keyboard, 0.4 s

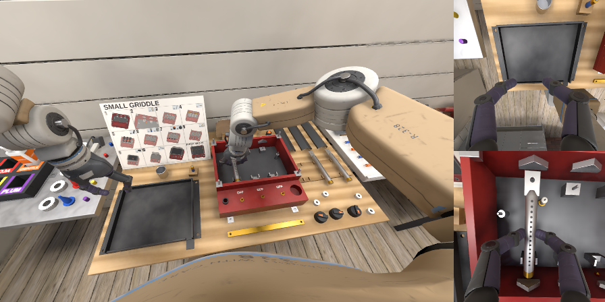R 31 541 377, -4 97 26, 99 0 15, 13, tips 0 -13 145, 0 16 146. L -315 403 186, 0 100 0, 99 0 15, 44, tips 0 31 146, 0 -30 147. Base. Camera 1456, 0 77 64, 100 0 0

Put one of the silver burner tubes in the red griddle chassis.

R> d2 f1 x13
